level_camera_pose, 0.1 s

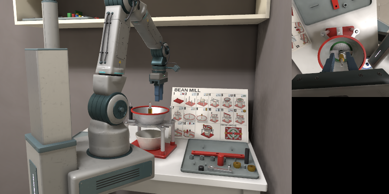R 60 234 1298, -1 100 0, -41 0 -91, 31. Base. Camera 495, 0 17 98, 100 0 0
R515558575499600500459500409031 B500500500

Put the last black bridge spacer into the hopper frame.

R528561569499600500459500409031
